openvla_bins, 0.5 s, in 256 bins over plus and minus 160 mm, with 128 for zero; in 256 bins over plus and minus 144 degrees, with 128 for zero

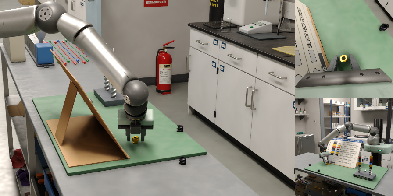R -39 127 1594, -2 63 77, 100 1 2, 35. Base. Camera 661, 1 -95 -32

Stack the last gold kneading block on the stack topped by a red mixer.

128 131 129 128 128 128 0 128 128 128
